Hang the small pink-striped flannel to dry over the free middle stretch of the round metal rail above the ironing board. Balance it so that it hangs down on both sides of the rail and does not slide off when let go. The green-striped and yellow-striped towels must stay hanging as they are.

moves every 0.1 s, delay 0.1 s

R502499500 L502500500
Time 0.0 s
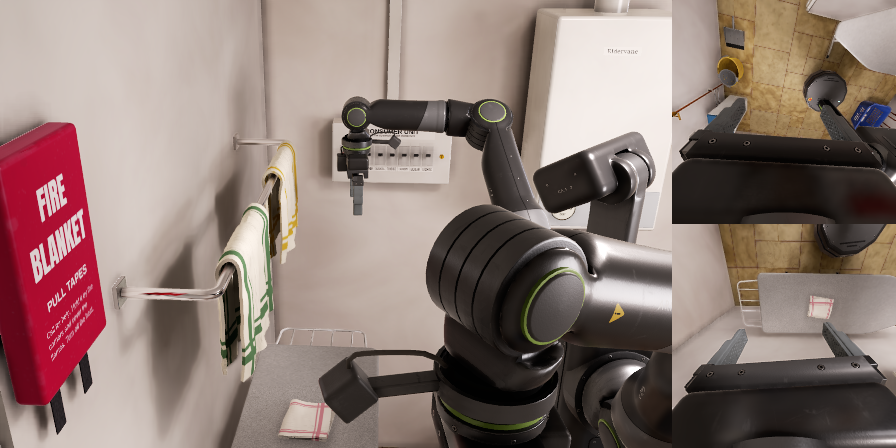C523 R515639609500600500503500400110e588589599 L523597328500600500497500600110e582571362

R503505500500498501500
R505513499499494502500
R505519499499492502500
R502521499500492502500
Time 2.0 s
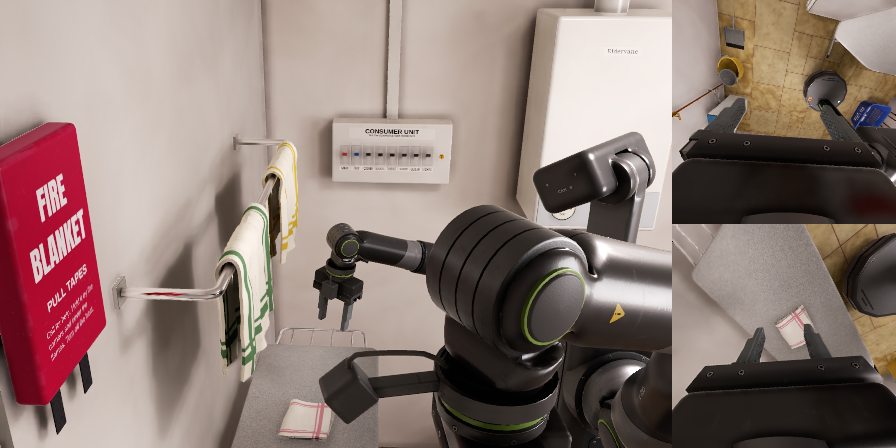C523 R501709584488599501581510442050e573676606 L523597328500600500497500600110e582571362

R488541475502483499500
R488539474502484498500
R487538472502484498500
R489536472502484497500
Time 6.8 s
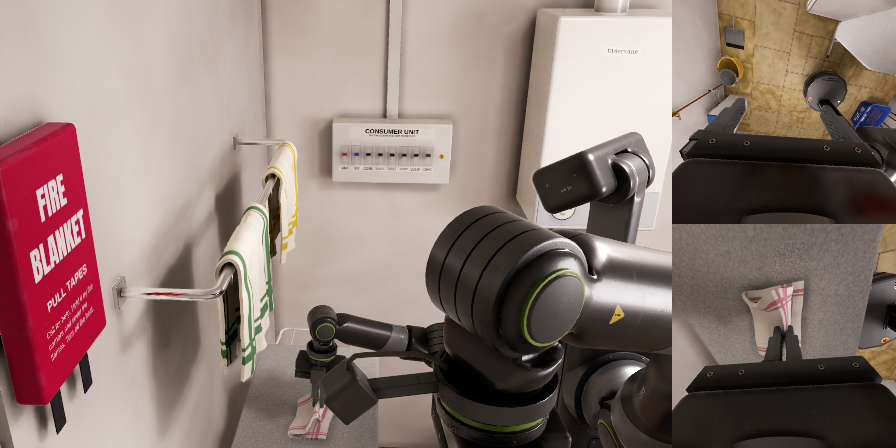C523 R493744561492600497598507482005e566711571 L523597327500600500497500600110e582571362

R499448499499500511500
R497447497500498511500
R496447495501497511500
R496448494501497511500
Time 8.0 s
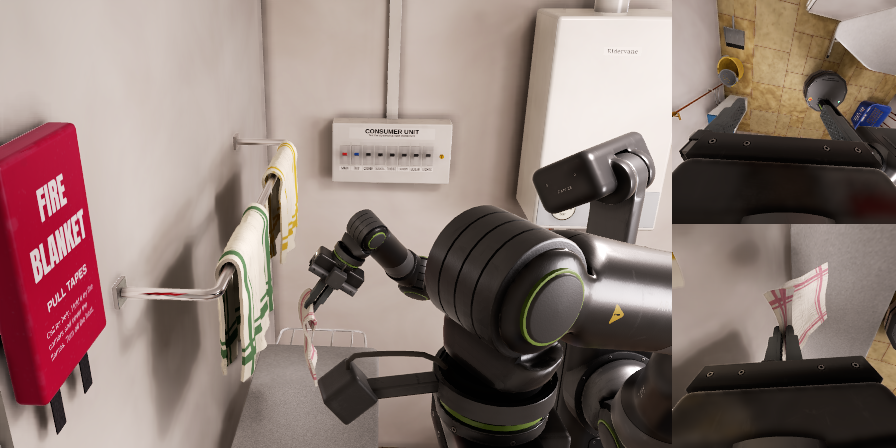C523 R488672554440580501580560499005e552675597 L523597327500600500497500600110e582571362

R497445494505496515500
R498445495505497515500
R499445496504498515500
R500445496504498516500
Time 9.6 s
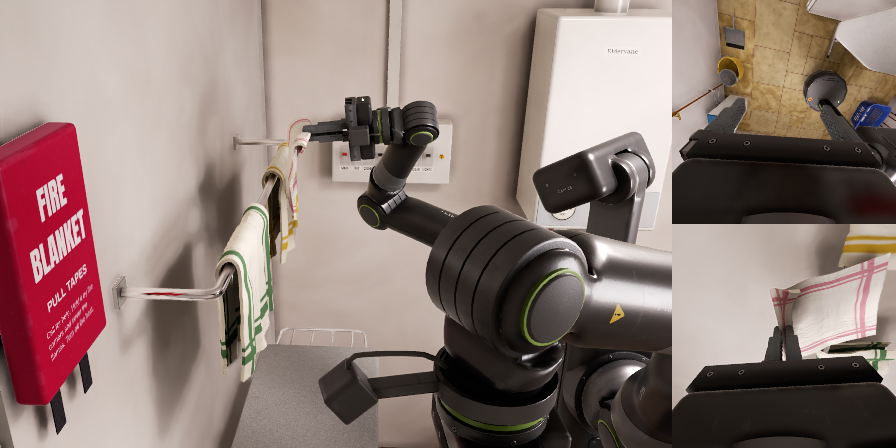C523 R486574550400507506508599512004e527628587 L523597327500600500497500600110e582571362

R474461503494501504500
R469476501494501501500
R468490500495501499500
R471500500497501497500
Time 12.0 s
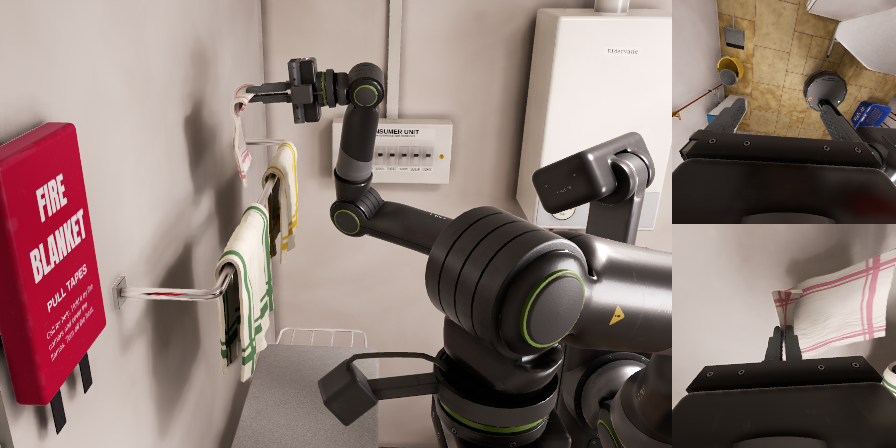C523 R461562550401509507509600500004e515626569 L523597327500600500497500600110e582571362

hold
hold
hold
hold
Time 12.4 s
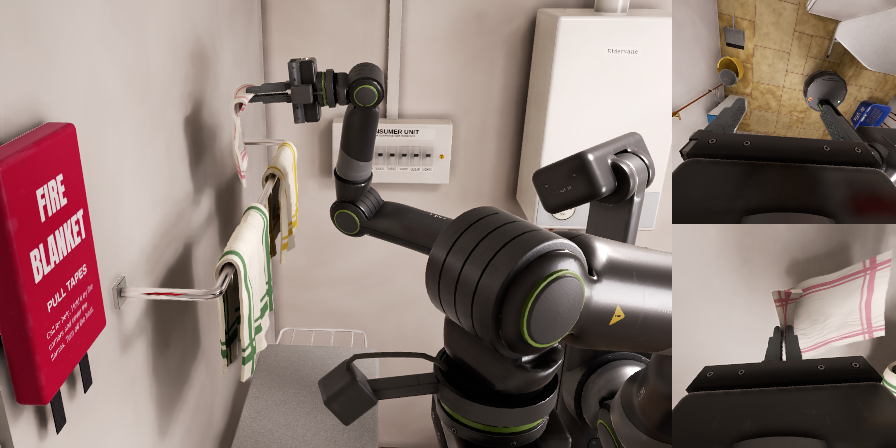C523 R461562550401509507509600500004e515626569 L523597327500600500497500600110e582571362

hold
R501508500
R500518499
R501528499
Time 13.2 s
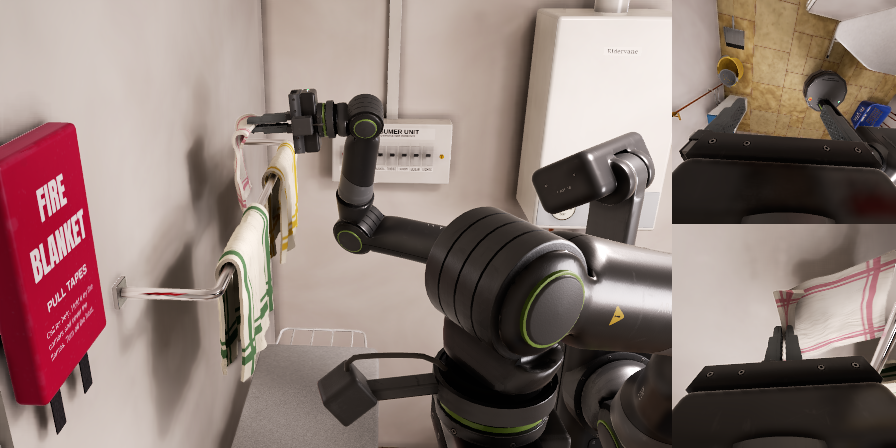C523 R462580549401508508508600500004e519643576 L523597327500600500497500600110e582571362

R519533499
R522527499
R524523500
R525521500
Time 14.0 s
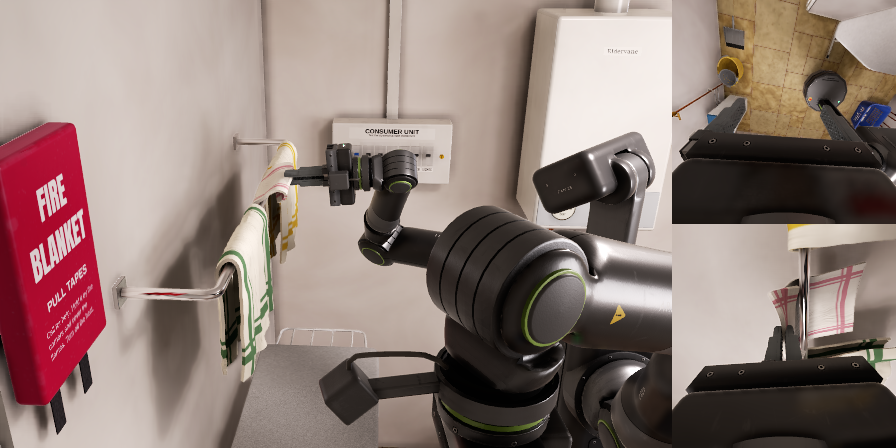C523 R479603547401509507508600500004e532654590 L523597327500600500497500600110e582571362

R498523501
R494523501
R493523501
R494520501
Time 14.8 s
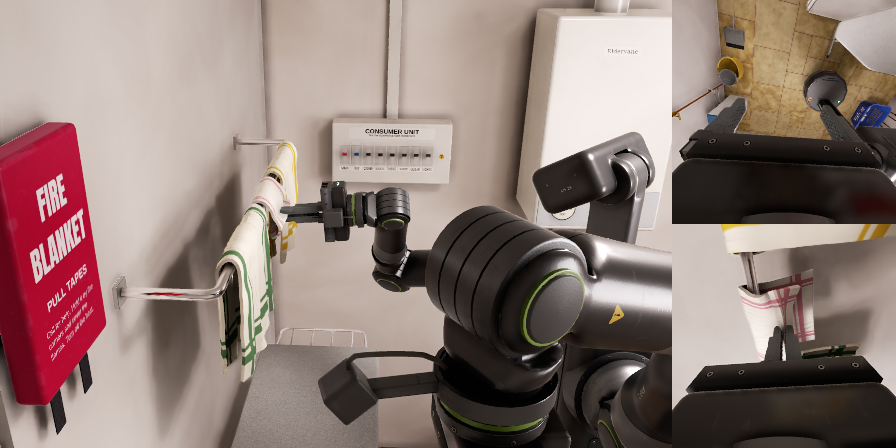C523 R475621548401509507509600500004e539671590 L523597327500600500497500600110e582571362

hold
R501499501
hold
hold
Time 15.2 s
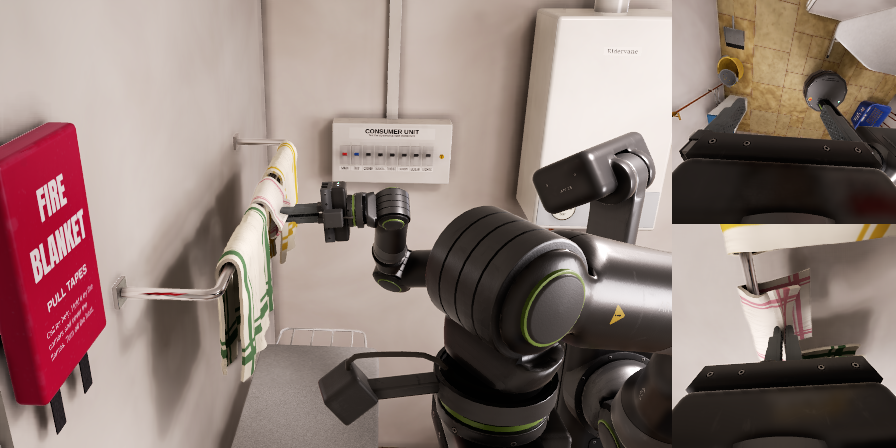C523 R475621548401509507509600500004e539671590 L523597327500600500497500600110e582571362

hold
hold
hold
hold
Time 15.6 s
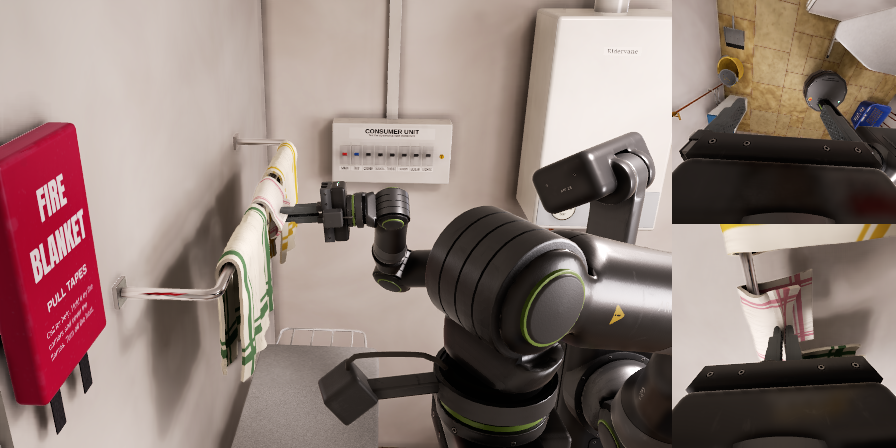C523 R475621548401509507509600500004e539671590 L523597327500600500497500600110e582571362

hold
hold
hold
hold
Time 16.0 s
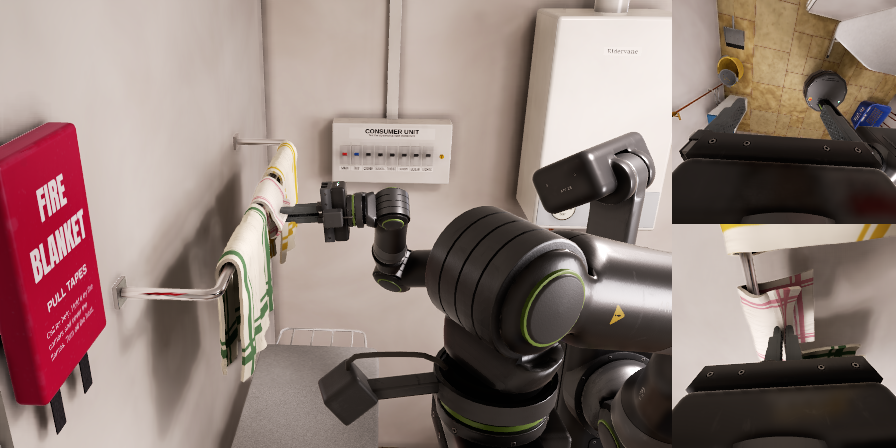C523 R475621548401509507509600500004e539671590 L523597327500600500497500600110e582571362

hold
hold
hold
hold
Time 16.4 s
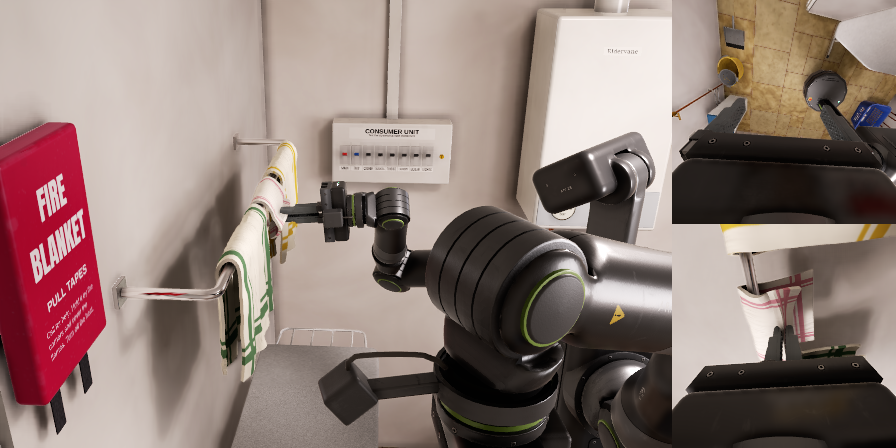C523 R475621548401509507509600500004e539671590 L523597327500600500497500600110e582571362

hold
hold
hold
hold
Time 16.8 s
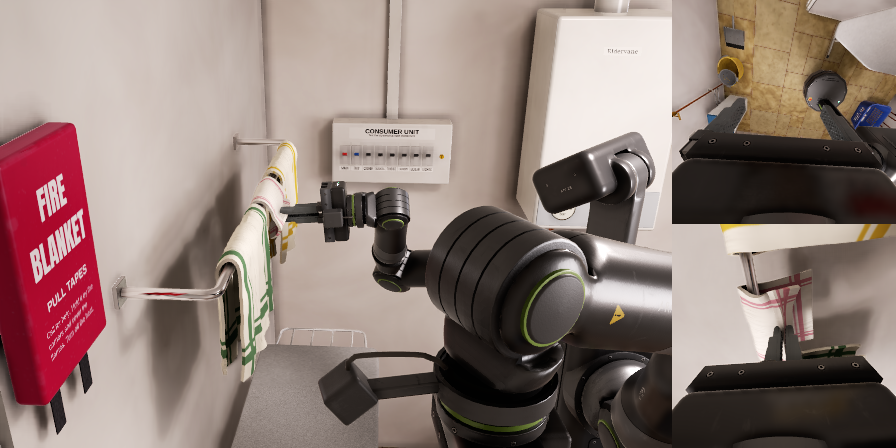C523 R475621548401509507509600500004e539671590 L523597327500600500497500600110e582571362

hold
hold
hold
hold
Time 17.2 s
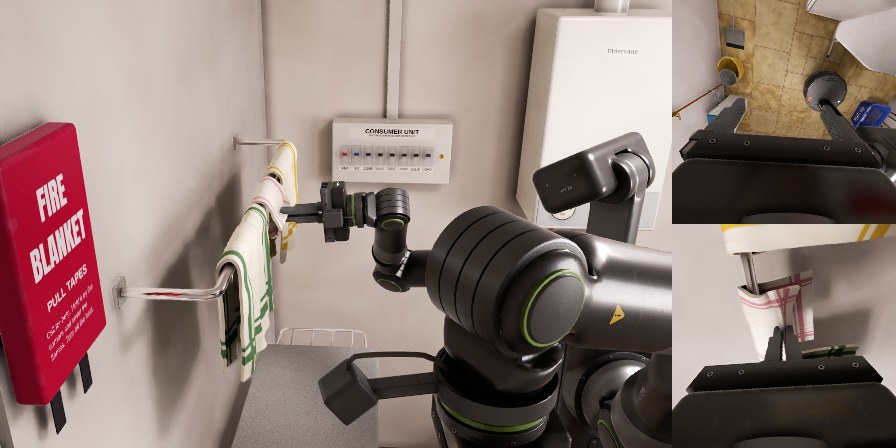C523 R475621548401509507509600500004e539671590 L523597327500600500497500600110e582571362

hold
hold
hold
R504503501
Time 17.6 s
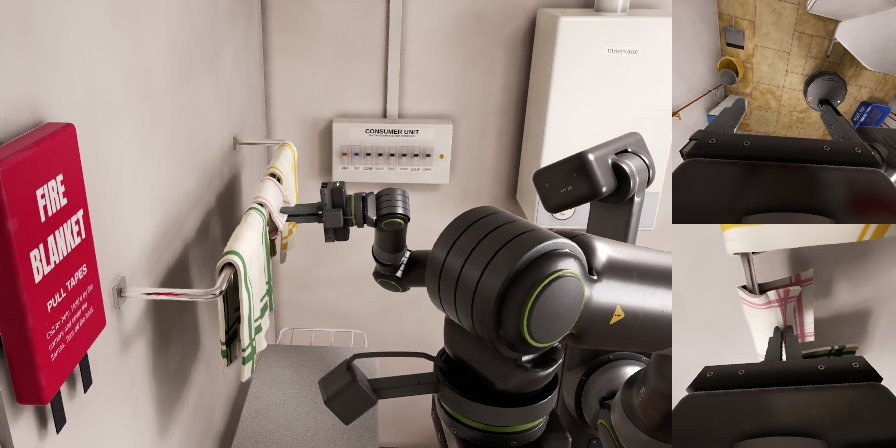C523 R475621548401509507509600500004e539671590 L523597327500600500497500600110e582571362

R506505501500500500536
R504504501
hold
R500501500
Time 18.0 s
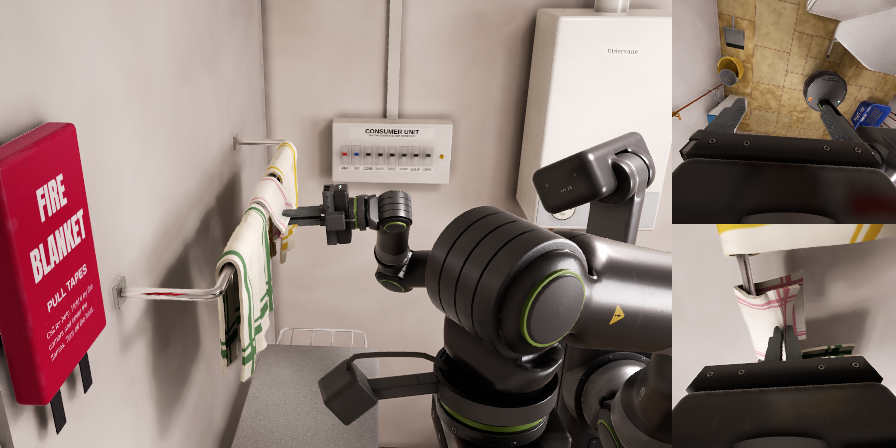C523 R476623548401509507509600500016e541672590 L523597327500600500497500600110e582571362

hold
R500500501
R501499501
R508496501499500498500
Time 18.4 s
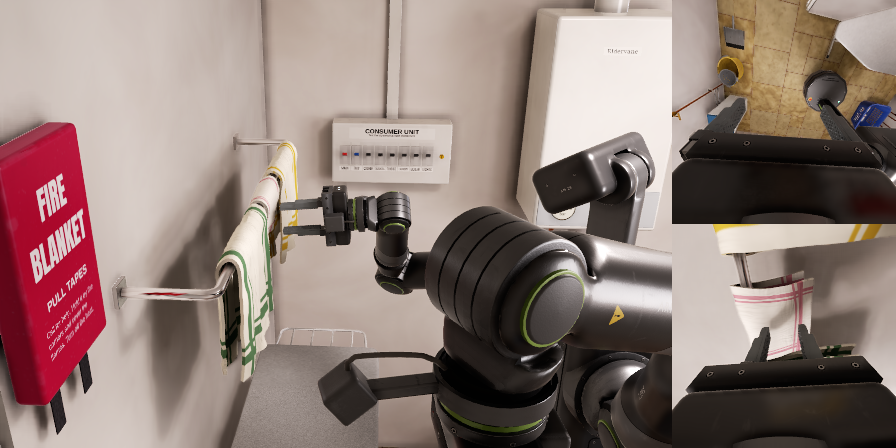C523 R476623548401509507509600500040e541673590 L523597327500600500497500600110e582571362

R516492500499500495540
R524487499500500492540
R528484499500500490540
R526486499499500491540
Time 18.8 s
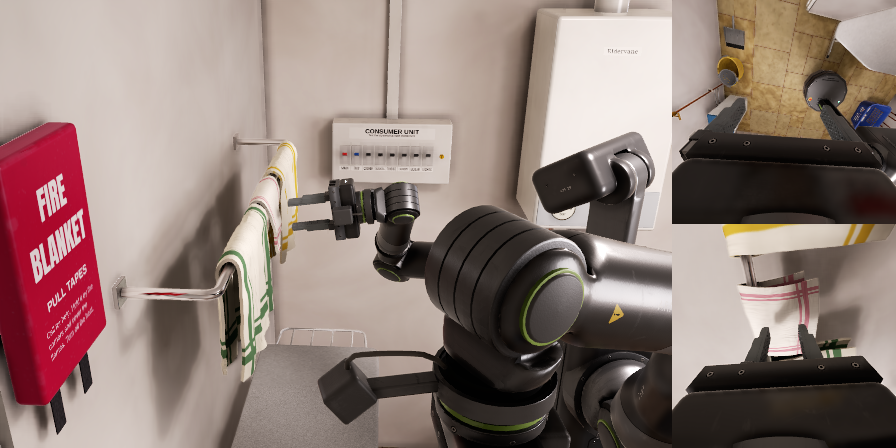C523 R482620547402516507516599499040e539663593 L523597327500600500497500600110e582571362

R520490500499500493540
R510495500500500497540
R503498501500500499540
R501500501500500500527
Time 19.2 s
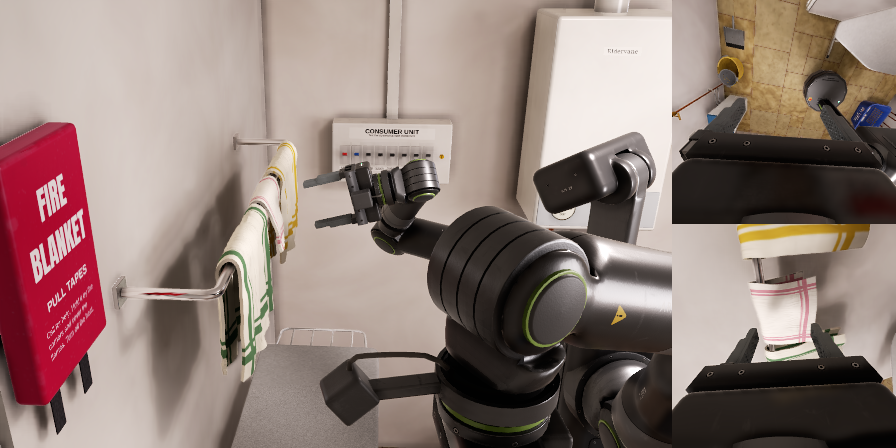C523 R490615547404526507526597498083e538650596 L524597327500600500497500600110e582571362

hold
hold
hold
hold
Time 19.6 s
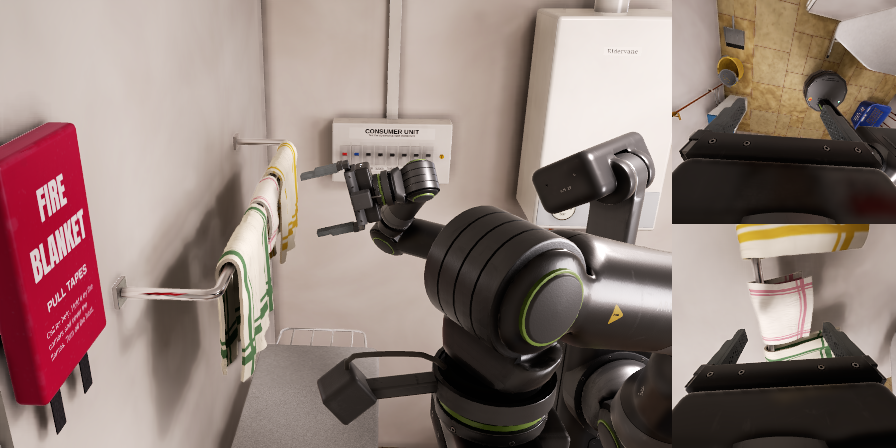C523 R490616547404526507526597498110e538650596 L523597327500600500497500600110e582571362

hold
R501499501
hold
hold
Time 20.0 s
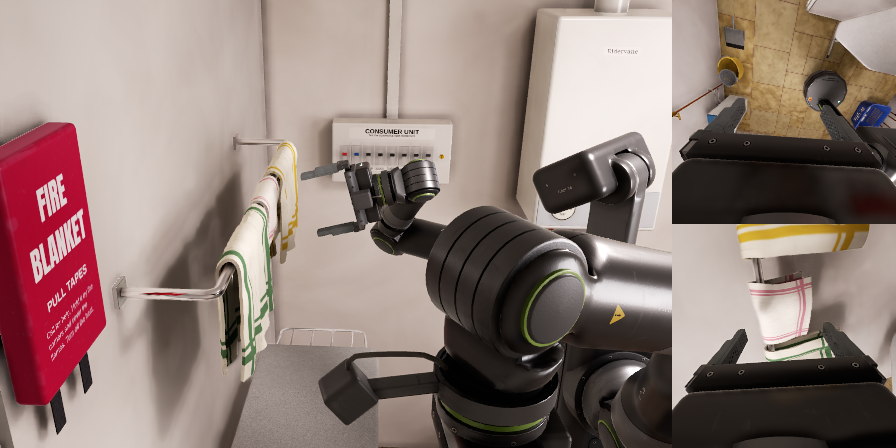C523 R490616547404526507526597498110e538650596 L523597327500600500497500600110e582571362

hold
hold
hold
hold
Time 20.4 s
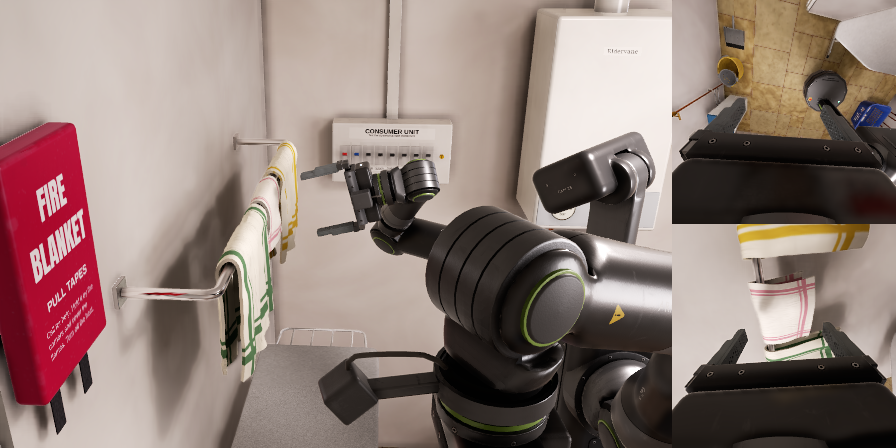C523 R490615547404526507526597498110e538650596 L523597327500600500497500600110e582571362

hold
hold
hold
hold
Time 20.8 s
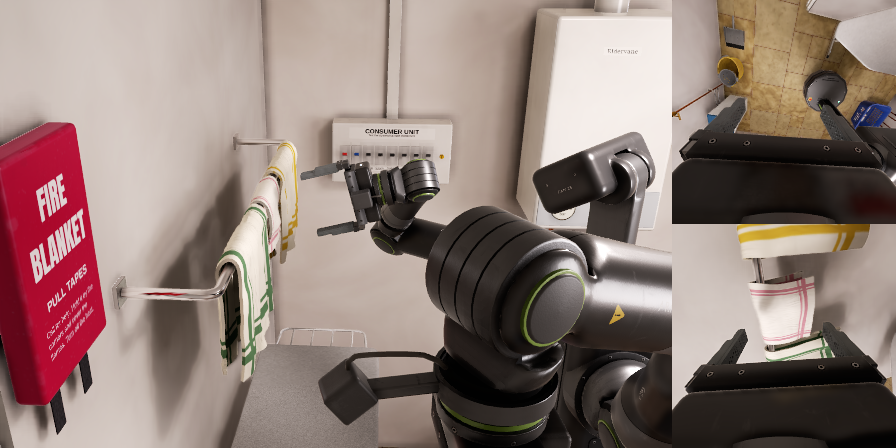C523 R490615547404526507526597498110e538650596 L523597327500600500497500600110e582571362

hold
hold
hold
hold
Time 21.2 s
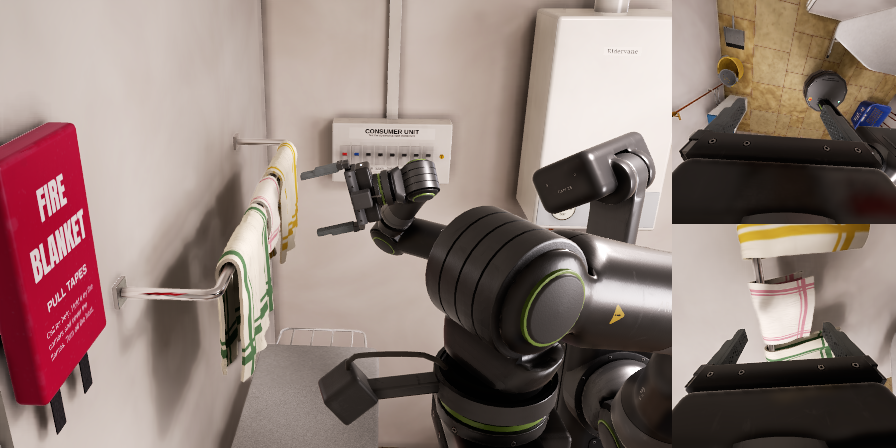C523 R490615547404526507526597498110e538650596 L523597327500600500497500600110e582571362

hold
hold
hold
hold
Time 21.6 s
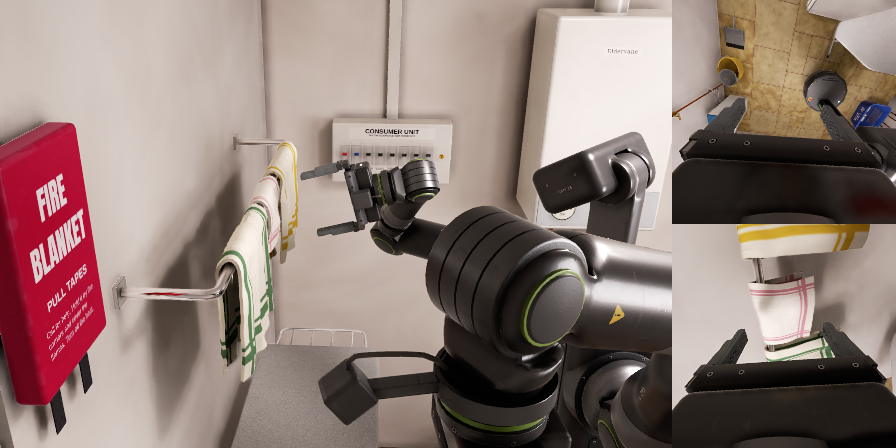C523 R490615547404526507526597498110e538650596 L523597327500600500497500600110e582571362

done
